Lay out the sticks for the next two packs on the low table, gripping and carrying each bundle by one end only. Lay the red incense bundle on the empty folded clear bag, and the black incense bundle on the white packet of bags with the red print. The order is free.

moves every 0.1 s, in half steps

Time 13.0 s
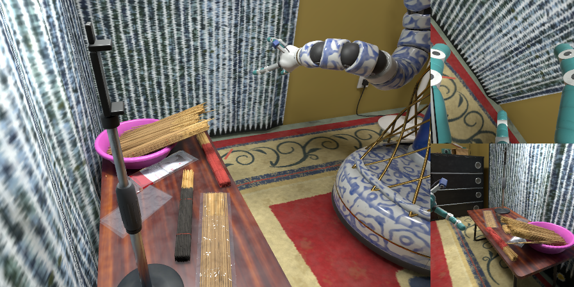C532 R551576525450532580573467559142t500418647i571541647m429541647e645580484

R502502499t500501500i499500500m501500500
R495502485502496499500t500512500i490494500m510494500e501496483
R484502463503488497500e506496464
R471502435503478495500t500511499i491495499m509495499e508494454
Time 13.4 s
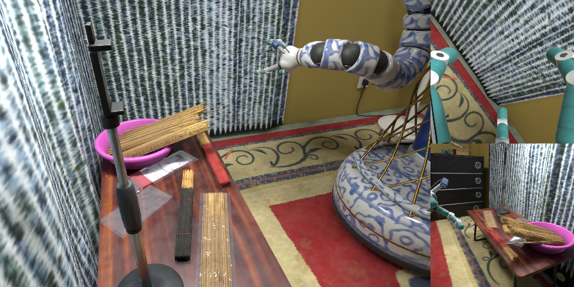C532 R550577523448532579572466561129t500428647i563536647m437536647e646580482

R459502409505468490500t500507499i491495499m509495499e506494461
R454502394507460489500t500506500i490495500m510495500e508494475
R450502387508454488500t500505500i490494500m510494500
R452502389508450488500t500506500i489494500m511494500
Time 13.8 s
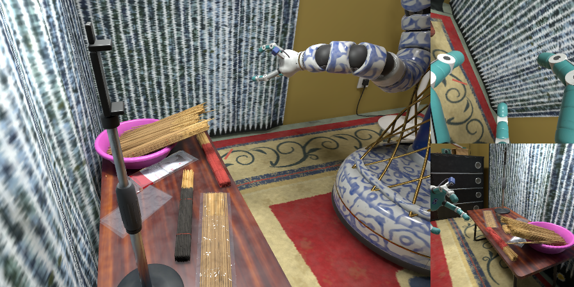C532 R541577504433533567553459574104t500437647i551529647m449529647e647580476

R453502393507450486500t500507500i490494500m510494500
R454500394505450488500t500508500i490494500m510494500
R455500399507450489500t500508500i490494500m510494500
R456500403507450489500t500508500i495497500m505497500
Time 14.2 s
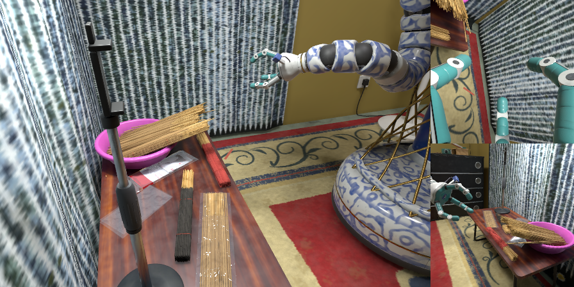C532 R533577487420536548528453583080t500446646i539522647m461522647e647579474

R456500406508448488500t500509500i496497500m504497500
R459500409508450488500t500510500i497498500m503498500
R459498409508450488500t500501500
R460498410507450489500t500507499i488493497m512493497
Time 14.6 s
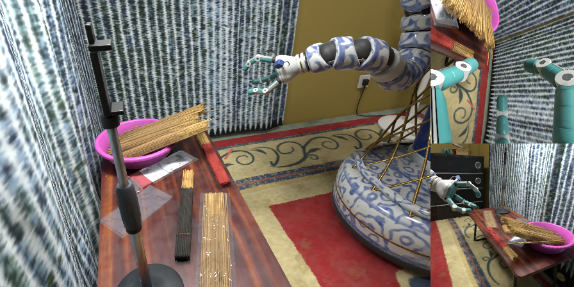C532 R526577471413541527501447585069t500454647i535520647m465520647e644578474

R460498413505450488500t500505500i499499500m501499500
R460498413505448488500t500505500
R458498415508448488500t500502500
R460498416508448488500t500501500
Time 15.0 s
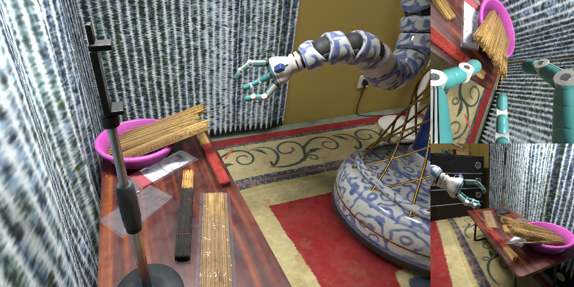C532 R519577456412547504474445579063t500460646i534519647m466519647e637577475

R461498418508450488500
R461498418507450486500
R461498418507450486500
R460496416507448486500e402480515
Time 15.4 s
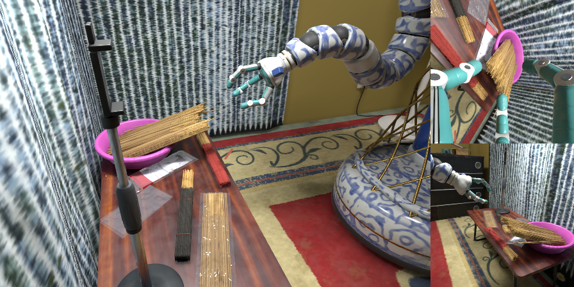C532 R513578444417553485452445568064t500460646i535519647m465519647e625575477

R460496416505448488500e393476520
R461500418507450486500e388474523
R459500419507450486500e383470514
R459502419508450485500
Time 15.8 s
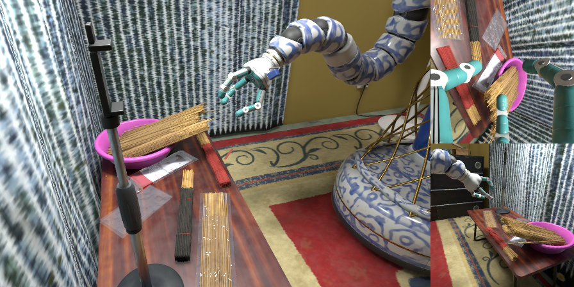C532 R507578430428560465432447550064t500460646i535519647m465519647e608572480

R458498417507450486500
R458498415507450486500
R460500416507450486500
R458498415507450486500
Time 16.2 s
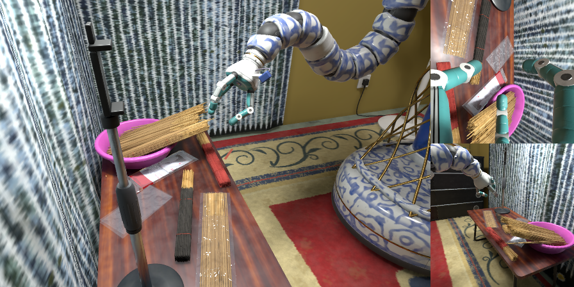C532 R499579414447567449416452523064t500460646i535519647m465519647e589567477

R457498413508450488500
R459500412510450487500
R457498413508452488500
R458498415508454488500
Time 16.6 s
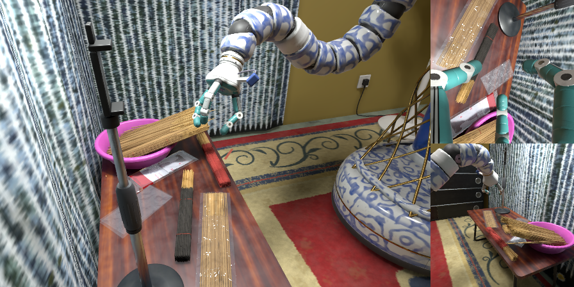C532 R492579399468573440409458497064t500460646i535519647m465519647e569559471

R460498416507458489500
R461498418507460489500
R465500422507464489500
R465500425505466490500
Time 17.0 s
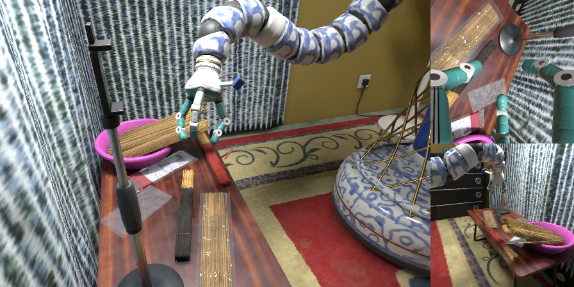C532 R487579387485576437410463477064t500460646i535519647m465519647e552549462

R464502428506468492500
R464502428505472493500
R464500428506478495500
R470502434505486496500
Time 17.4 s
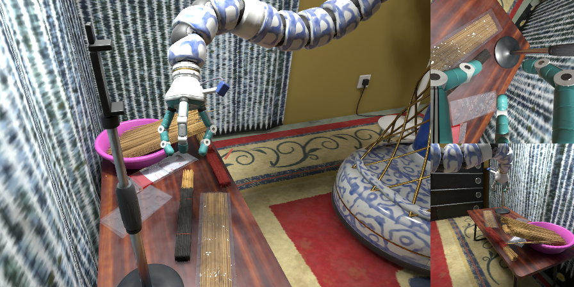C532 R480580373500578438414469460064t500460646i535519647m465519647e538537451

R475502440
R481500456501498502500
hold
hold
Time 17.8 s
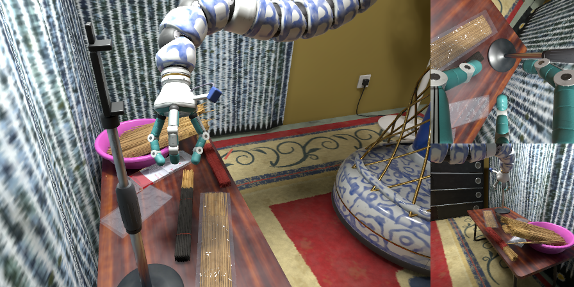C532 R477581366502579438414469458064t500460646i535519647m465519647e533529444

hold
hold
R502502499
R502510499e496502498
R502522499e496514498
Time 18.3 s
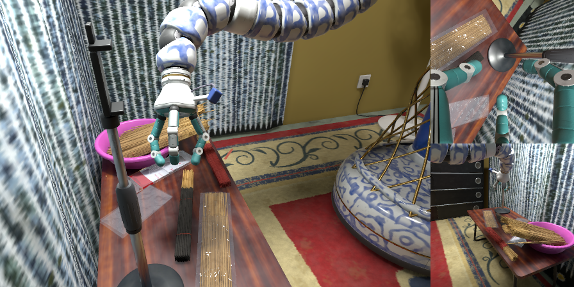C532 R477581366502579438414469458064t500460646i535519647m465519647e533530443

R500538500e497528500
R498554501e497540500
R500556500e497544500
R502552499e497544500
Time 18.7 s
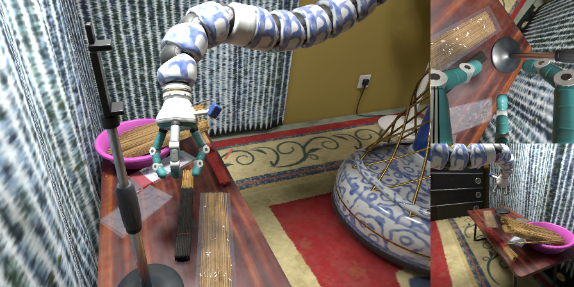C532 R477590366502579439414469458064t500460646i535519647m465519647e533536443

R500548500e497544500
R500546500e497544500
R500548500e497544500
R500548500e497544500
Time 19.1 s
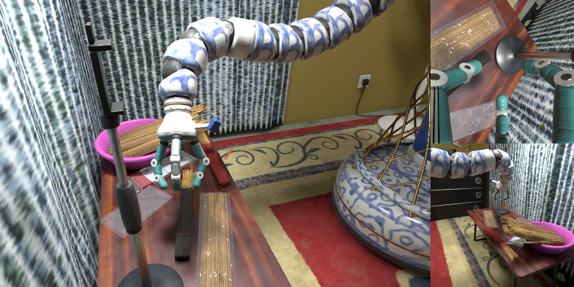C532 R477596366502579438414469458064t500460646i535519647m465519647e533544443

R502550499e499544498
R502548499e499544498
R502550499e497546500
R500550500e497546500
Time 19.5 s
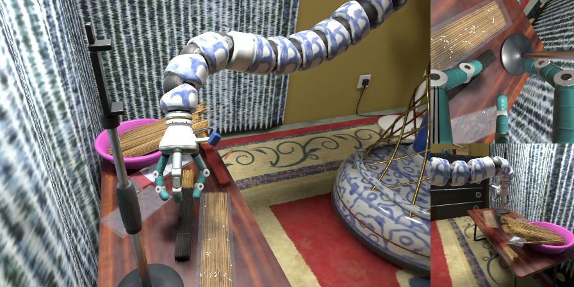C532 R477605366502579438414469458064t500460646i535519647m465519647e533552443

R502550499e497546500
R502548499e497544500
R501546502e497544500
R501536502e497540500
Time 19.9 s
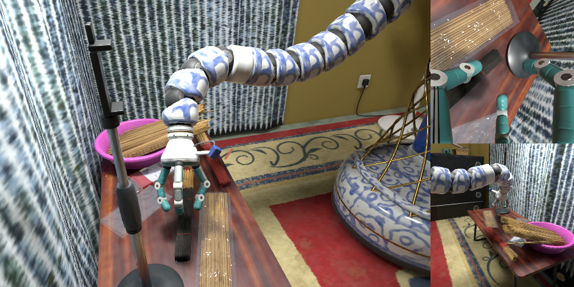C532 R477614366502579438414469458064t500460646i535519647m465519647e533560443

Re497526500
R502510499
hold
R503502497
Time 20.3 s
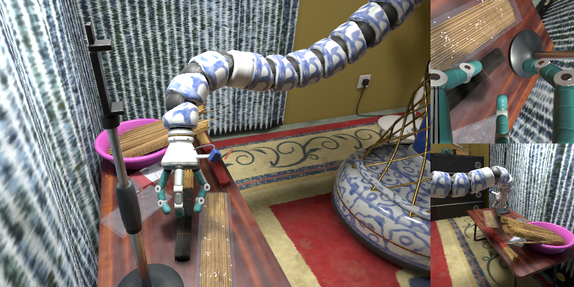C532 R477615366501579438414469459064t500460646i535519647m465519647e533564444

hold
hold
hold
R501520492500498500500
R501540483
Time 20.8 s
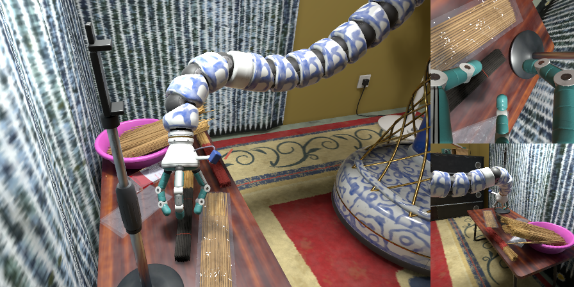C532 R477617366502579438415469458064t500460646i535519647m465519647e533564443

R505564475
R504572470
R505570472
R505566475
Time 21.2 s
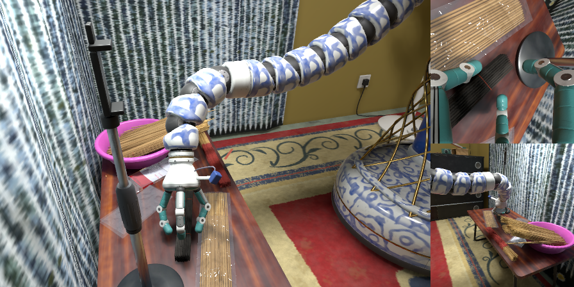C532 R478628361503578438415469457064t500460646i535519647m465519647e533565439

R503552482
R502540487501500502500i499500500m501500500
R499522493t500505499i492496498m508496498
R500514497t500504500i496498500m504498500
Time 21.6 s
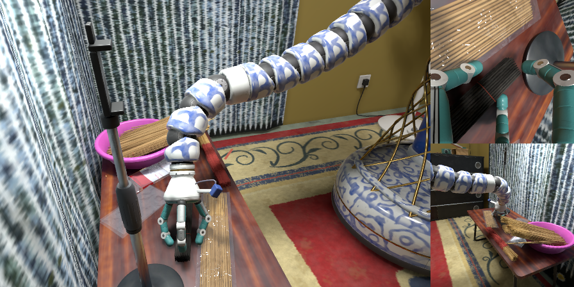C532 R478634359503579438415469457057t500463646i531518646m469518646e532564436

Rt500504500i496498500m504498500
R499506498i498499500m502499500
R499506498t500509498i487492496m513492496
R500508497t500519494i475486489m525486489
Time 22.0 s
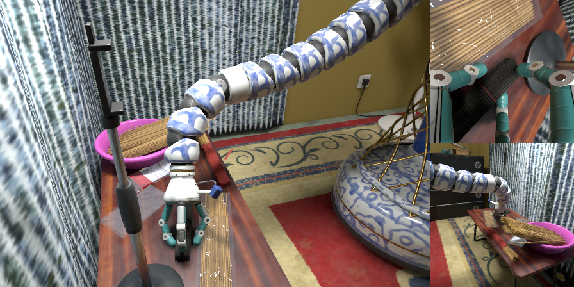C532 R478635359503579439415470457040t500470645i524513644m476514644e531563436

Rt500524491i470483484m530483484
R502504499t500521491m524485486
Rt500523491i484491493m523482486
R500508500t500523490i488493496m521480486
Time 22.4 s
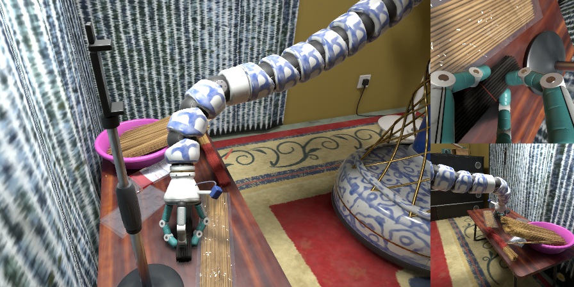C532 R478635359502578438415469458026t500474645i511507639m482515644e531564436

R500510500i489493496m521479485
Rm521478484
R502512499
R502510499i489493496m520477484
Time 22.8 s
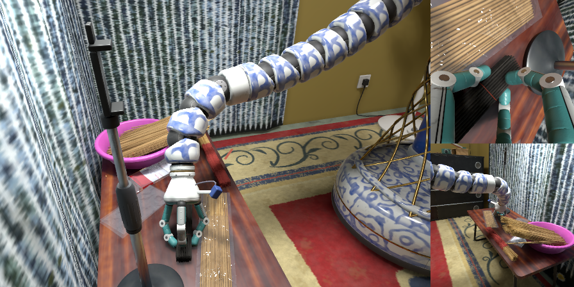C532 R478635359502578438415469458026t500473645i511507639m482514644e531564436

R502498499
R502482499t500523489i490494497m520476484
R502464499
R502448499500500500500m521475483
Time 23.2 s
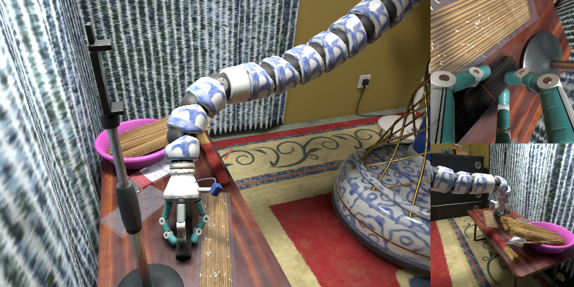C532 R478631359502579438415469458025t500473645i509506640m481514644e532565437

R502448499t500521490i496497498m518476484
R500456500t500523489i495497497m520475483
R501472502t500524488i494496497m521474482
Ri494497498
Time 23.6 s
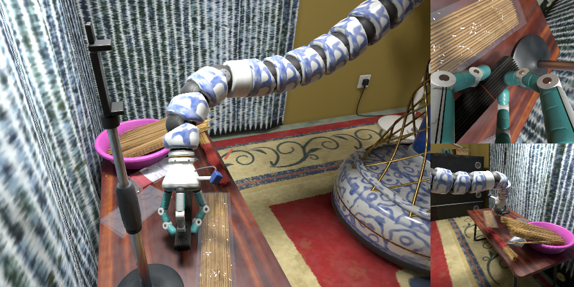C532 R478624359502578438415469458025t500473645i509506640m481513645e533564438

R500496500500500500500i495497498m521474481
hold
hold
Ri497498499m521473481
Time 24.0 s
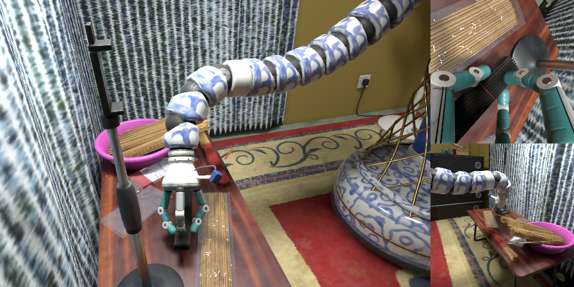C532 R478624359502578437415469458025t500473645i509506640m481513645e533564438

hold
hold
Ri498499500m520472481
hold
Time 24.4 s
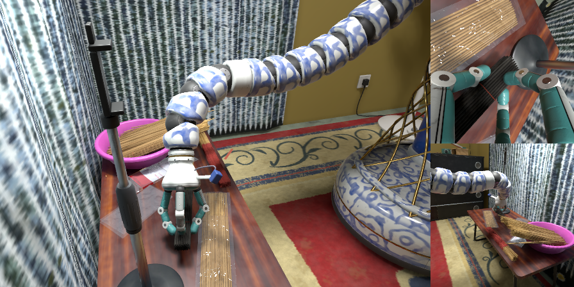C532 R478624359502578437415469458025t500473645i509506640m480513645e533564438

Rt499523489i499500501
hold
hold
Rt499524488i500500501
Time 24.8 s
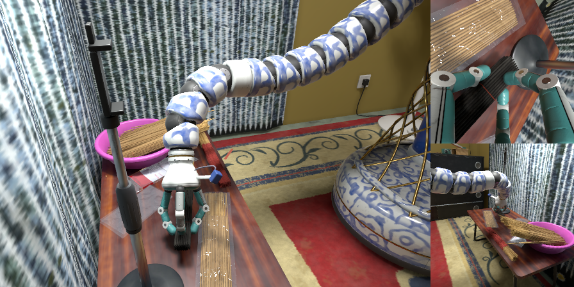C532 R478624359502578437415469458025t500473645i509505640m480513645e533564438

hold
hold
Rt499523488i501500501
hold
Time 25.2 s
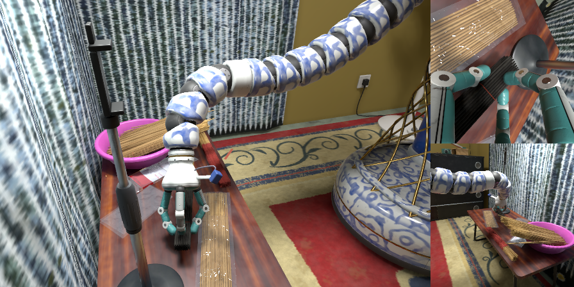C532 R478624359502578437415469458025t500473645i509505640m480513645e533564438

Rt499524488i502501502m520473481
Rt499525488m521473480
hold
hold
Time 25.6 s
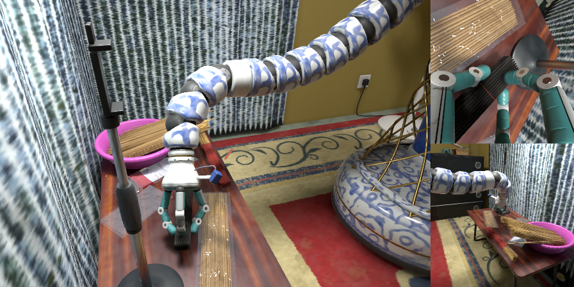C532 R478624359502578437415469458026t500473645i510506641m480513645e533564438

R479502510
R456504522500500503500t499524488i502500501m521473481
R429508543501508507500
R415508557499516514500
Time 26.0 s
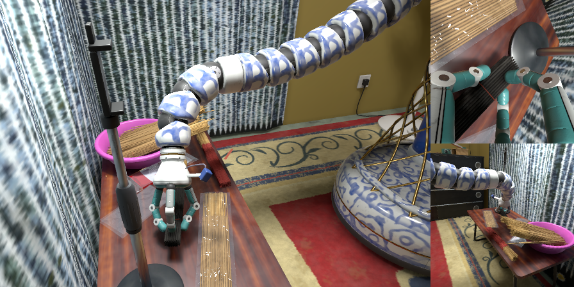C532 R470625363500578437415467460026t500473645i511506641m480513645e528559439

R423510564499524517500t499525487m521473480
R438510563498528520500t499524487
R451508563500532521500t499524488m521473481
R454506569500536524500
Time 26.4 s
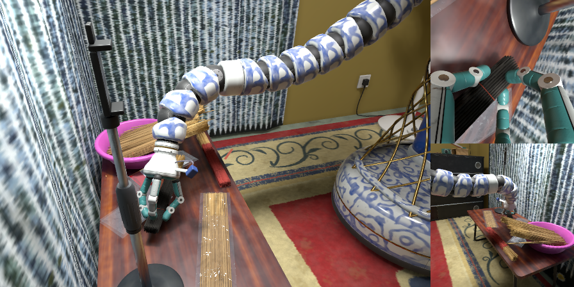C532 R459626374482576438413458473027t500473645i512506642m480513645e530566446

R453506580501540523500
R441504590501542520500
R435512596500544513500
R425512591501540507500e497500527
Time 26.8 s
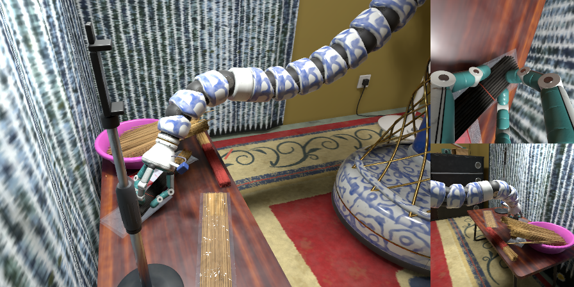C532 R448628389461574445414450494027t500473645i512507642m480513645e537576453

R424516581501534504500e482482516
R431516561501526502500e474470504
R441512548501520502500e473470499
R459518532e475474495
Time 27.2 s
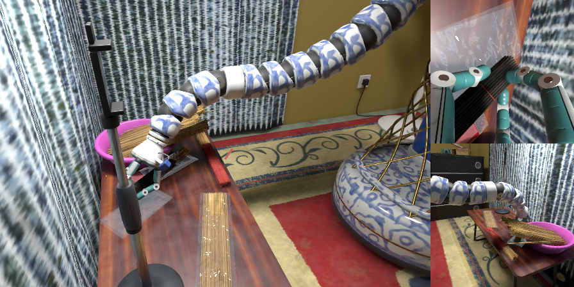C532 R437631400453573451414449506027t500473645i512506642m480513645e533573455

R474518519501508502500e485484495
R488514508
Rt499522489i483491487m521478484
R500500500
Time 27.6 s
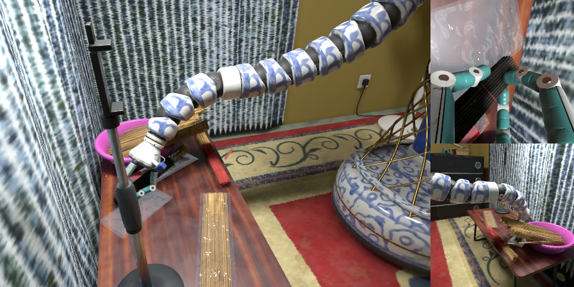C532 R434633401452573452415449508023t500473645i507504639m480513645e531571455

Rt499524488i496499498m521473481
Rt499526487i504503504m523472479
Rt499525487m522473480
Rt499520491m519479485
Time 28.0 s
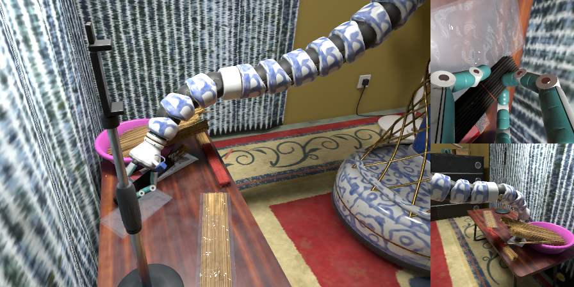C532 R435633401451573452415449508024t500473645i508504639m481513645e532571455

Rt500508497i499500500m507492496
Rt500499500i497498497m499500500
Rt500497500i499499497m497501500
Rt500495500i502501498m496501500
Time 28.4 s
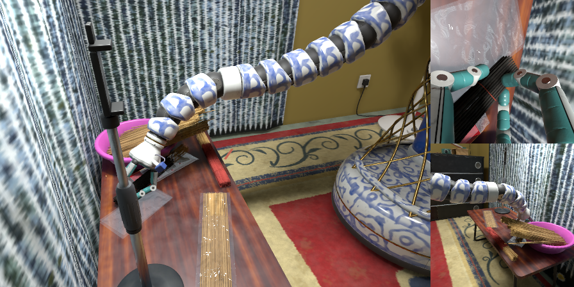C532 R435633401451573453415449508026t500471645i507504637m479515645e532571455

Rt500492501i515508505m492503501
Rt500491501i518511507m491503501
Rt500497501i517510507m493502501
Rt500499501i512507505m497501501
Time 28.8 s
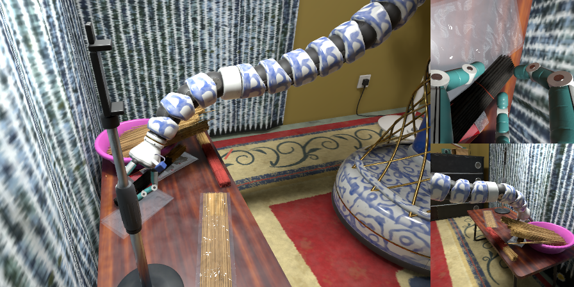C532 R435633401451573453415449508049t500465646i525514644m470517646e532571455

Ri507504503
Rt500499502i504503502
R499500498
Rt500498501
Rt500497501
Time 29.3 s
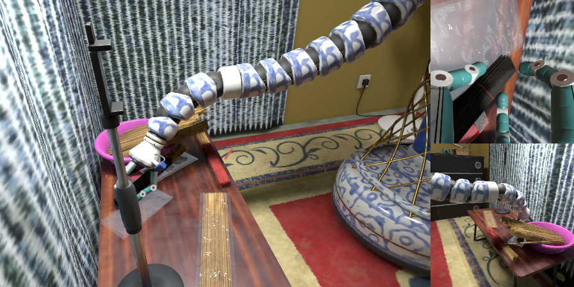C532 R434633401452573453414449508053t500466647i530517647m470518647e531571455

R500500500i501500500
Rt500496501
Rt500496500
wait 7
R515486495
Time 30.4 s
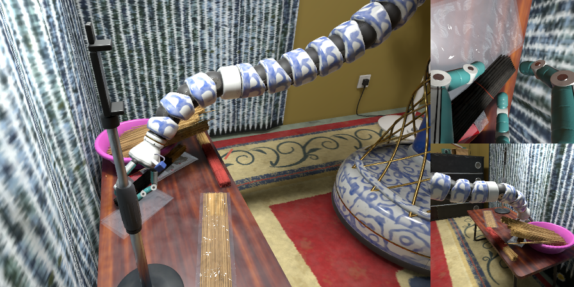C532 R434632401451573453415449508055t500465646i531517647m470518647e531571455

R532470494
R556456492505498496500
R576454493509496492500t500498500i503502500m497501500
R593454501514494485500t500494500i507504500m493504500
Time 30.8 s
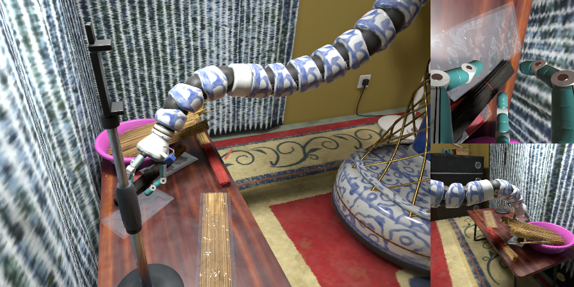C532 R443625401453576454413450506059t500461647i532518647m469518647e537574457

R609456507517492480500m493504500
R618462515522490476500
R622466516526488472500
R626476521528488468500i501501500
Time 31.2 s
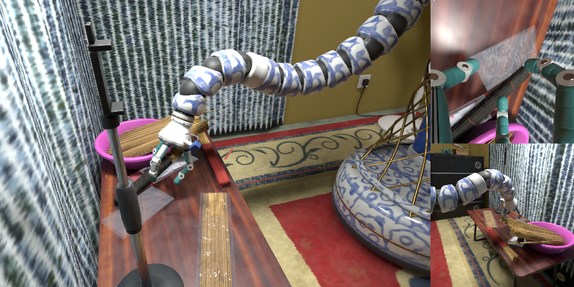C532 R463619403466586463408462496070t500456647i537521647m463522647e543574461

R627482525529488467500
R624484531531486465500e503464503
R619488535531486465500e497450508
R602494533529488467500e492446507
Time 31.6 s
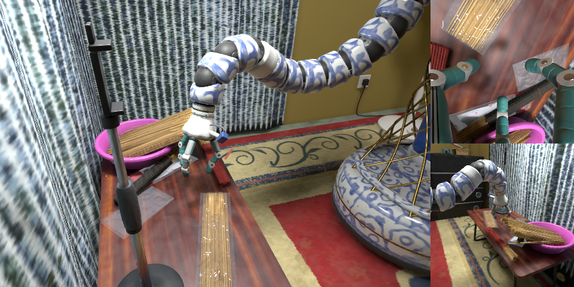C532 R484617409483596476403479485071t500456647i537522647m463522647e546570463

R581498530525490471500e490446503
R563502525522492476500
R554504523519492479500e496450495
R545506522517492480500e498446489
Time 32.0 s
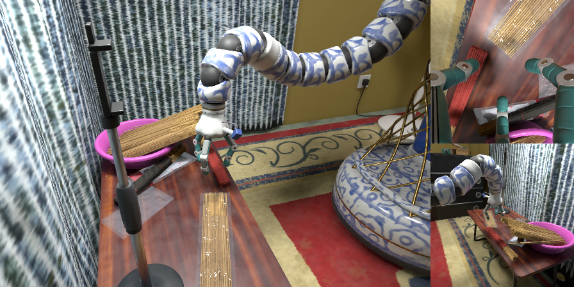C532 R494617413495599485403492479071t500456647i537522647m463522647e546564464

R539506524518494482500
R532504525517494483500e508438469
R524506524517494483500e513442457
R512506526515494484500e516440439
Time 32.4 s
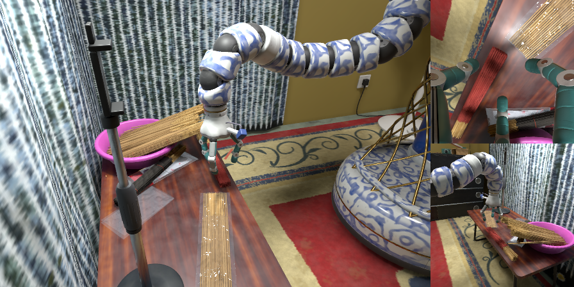C532 R500618418507600495403506475071t500456647i537522647m463522647e546556461

R505506527517494486500e516446420
R495510528515496487500e506462424
R487514527512496490500e495476436
R486514520
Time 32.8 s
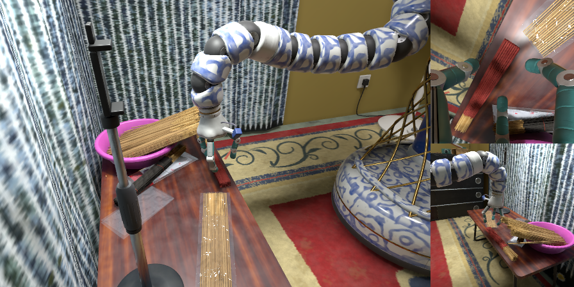C532 R499620423515599502405515473071t500456647i537522647m463522647e548550450

R491510511506498498500
hold
hold
R500500500
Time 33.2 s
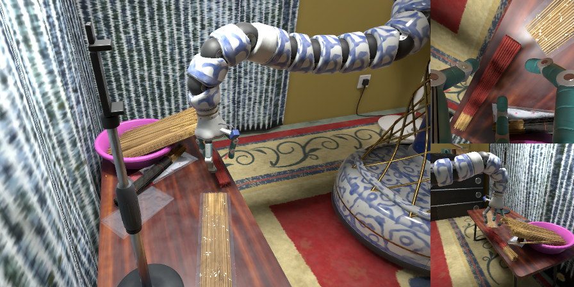C532 R498621424516599504405516473071t500456647i537522647m463522647e547550447

hold
R503510500
R504532502e496526520
R507556502
R507570502
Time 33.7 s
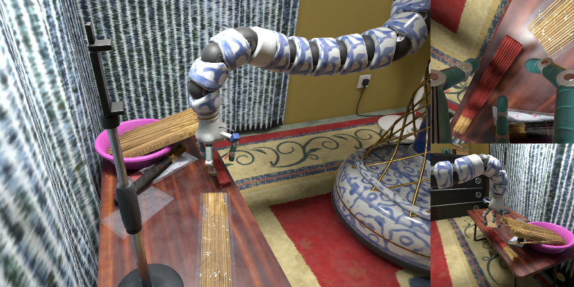C532 R498625424515599505405516473071t500456647i537522647m463522647e546553449

R507570502
R506558500
R504542502
hold
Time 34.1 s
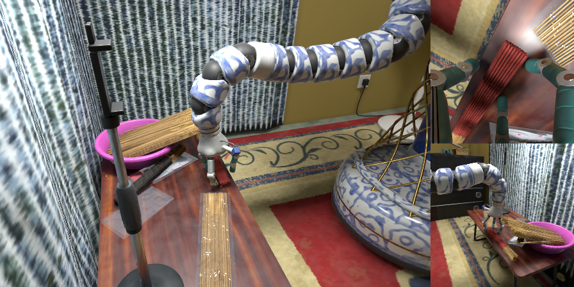C532 R499635424516599504405516473071t500456647i537522647m463522647e547560449

hold
R500504500
Rt500510500i492495500m508495500
Rt500512500i490494500m510494500
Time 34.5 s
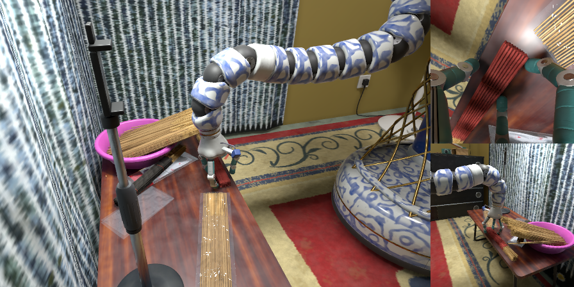C532 R499636424515599504405516473068t500458647i537521646m463521646e547560449

R503504500t500513500i489494500m511495500
Rt500513500i489494500m511495500
Rt500504500i490494500m510494500
Rt500500499i489493500m510493500
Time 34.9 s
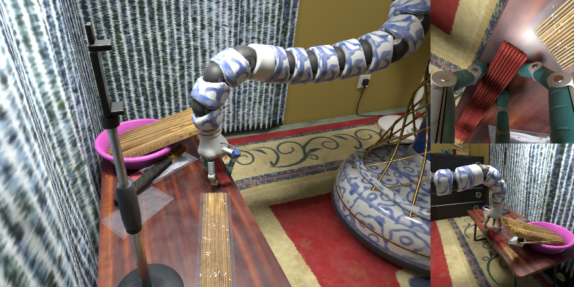C532 R499636424515599504405516473045t500469648i525516647m475516647e547560450

Ri489492499m511492499
Rt500504498i497497499m508493499
Rt500516496i493495496m507494496
Rt500527490i484488489m515488489
